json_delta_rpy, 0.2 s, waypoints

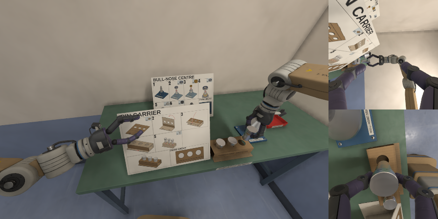R 489 -400 143, -1 0 -100, -100 0 1, 31, tips 0 -23 145, 0 24 146. L 374 113 289, 57 -82 0, 0 0 100, 64, tips 0 40 146, 0 -40 147. Base. Head 3 41. Camera 102 4 611, 75 4 -66, 5 -100 0

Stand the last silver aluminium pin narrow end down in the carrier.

{"right": {"position": {"x": 0.2, "y": 0.2, "z": -6.8}, "rotation": {"roll": -0.4, "pitch": -0.3, "yaw": 0.0}, "grip": 0.13, "thumb": {"thumb_x": 0.0, "thumb_y": 26.3, "thumb_z": -11.6}, "index": {"index_x": 0.0, "index_y": -39.8, "index_z": -19.8}}, "left": {"position": {"x": 0.0, "y": 0.2, "z": 0.1}, "thumb": {"thumb_x": 0.0, "thumb_y": 0.1, "thumb_z": 0.0}, "index": {"index_x": 0.0, "index_y": -0.4, "index_z": 0.0}}}
